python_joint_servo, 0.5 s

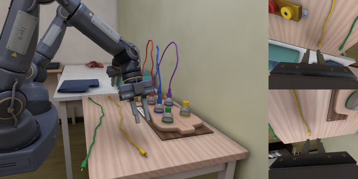R joints -33 30 -30 103 -41 55 -60, 476 -269 104, 13 -44 -89, 99 5 12, 24. L joints -14 34 -7 93 -44 70 -46, 484 269 91, -4 44 -90, -97 -22 -6, 24. Torso joints 434. Base. Camera 291 -810 363, 27 93 -27, 96 -27 1
right.servo_j([-0.580, 0.525, -0.527, 1.799, -0.712, 0.961, -1.050])
right.gripper.move(0.024)
left.servo_j([-0.242, 0.599, -0.131, 1.629, -0.771, 1.222, -0.811])
left.gripper.move(0.024)
torso.move(0.434)
base.move(0.000, 0.000, 0.000)

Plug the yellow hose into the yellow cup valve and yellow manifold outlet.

right.servo_j([-0.689, 0.729, -0.646, 1.914, -0.952, 0.898, -0.880])
left.servo_j([-0.347, 0.729, -0.177, 1.735, -0.952, 1.319, -0.636])
